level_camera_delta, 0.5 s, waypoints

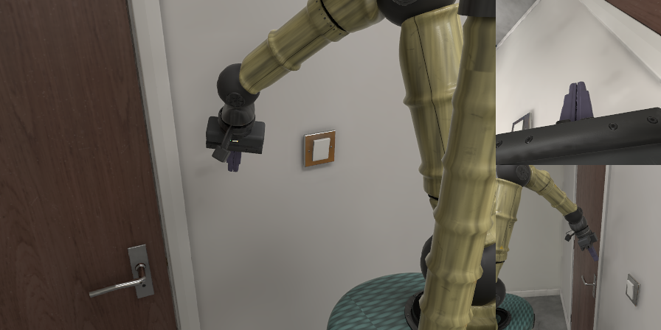R -48 361 815, -11 87 47, -99 -15 4, 0. Camera 1635, -2 41 91, 100 5 0

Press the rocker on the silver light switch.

R684502574507501486505
